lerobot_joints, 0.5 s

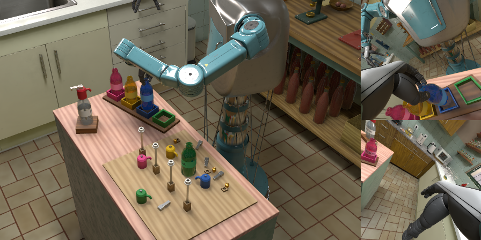R joints 26 122 -38 132 81 -30 39, 357 -426 1124, 0 0 -100, 100 0 0, 96, tips 15 -12 123, 21 106 124, 4 106 125. L joints 73 27 -64 80 106 -94 -77, 441 101 1059, -1 0 -100, 62 78 -1, 18, tips 16 -30 124, 24 -62 125, 7 -63 125. Torso joints 396. Base. Camera 609 1622 2098, -16 -76 -63, -98 20 0
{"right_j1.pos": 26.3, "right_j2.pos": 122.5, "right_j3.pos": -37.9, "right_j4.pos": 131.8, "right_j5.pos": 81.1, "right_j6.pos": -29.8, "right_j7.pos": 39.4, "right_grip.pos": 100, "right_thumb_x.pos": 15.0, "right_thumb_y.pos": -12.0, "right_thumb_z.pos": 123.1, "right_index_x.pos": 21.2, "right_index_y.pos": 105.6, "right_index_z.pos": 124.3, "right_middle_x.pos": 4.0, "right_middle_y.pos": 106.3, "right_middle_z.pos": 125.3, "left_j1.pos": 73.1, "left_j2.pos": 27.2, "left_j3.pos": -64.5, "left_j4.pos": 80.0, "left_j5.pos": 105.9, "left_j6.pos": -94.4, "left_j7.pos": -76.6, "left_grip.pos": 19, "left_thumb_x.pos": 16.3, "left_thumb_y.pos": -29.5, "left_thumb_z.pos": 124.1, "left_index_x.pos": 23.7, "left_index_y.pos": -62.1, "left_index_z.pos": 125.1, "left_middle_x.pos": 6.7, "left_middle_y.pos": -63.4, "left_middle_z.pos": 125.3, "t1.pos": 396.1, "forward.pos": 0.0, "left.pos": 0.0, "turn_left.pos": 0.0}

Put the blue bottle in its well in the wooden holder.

{"right_j1.pos": 26.3, "right_j2.pos": 122.5, "right_j3.pos": -37.9, "right_j4.pos": 131.8, "right_j5.pos": 81.1, "right_j6.pos": -29.8, "right_j7.pos": 39.4, "right_grip.pos": 100, "right_thumb_x.pos": 15.0, "right_thumb_y.pos": -12.0, "right_thumb_z.pos": 123.1, "right_index_x.pos": 21.2, "right_index_y.pos": 105.6, "right_index_z.pos": 124.3, "right_middle_x.pos": 4.0, "right_middle_y.pos": 106.3, "right_middle_z.pos": 125.3, "left_j1.pos": 71.1, "left_j2.pos": 27.1, "left_j3.pos": -65.0, "left_j4.pos": 79.3, "left_j5.pos": 104.4, "left_j6.pos": -93.0, "left_j7.pos": -78.4, "left_grip.pos": 3, "left_thumb_x.pos": 17.0, "left_thumb_y.pos": -39.0, "left_thumb_z.pos": 122.4, "left_index_x.pos": 22.7, "left_index_y.pos": -57.1, "left_index_z.pos": 124.1, "left_middle_x.pos": 6.4, "left_middle_y.pos": -60.0, "left_middle_z.pos": 123.5, "t1.pos": 396.2, "forward.pos": -0.1, "left.pos": 0.1, "turn_left.pos": 0.0}
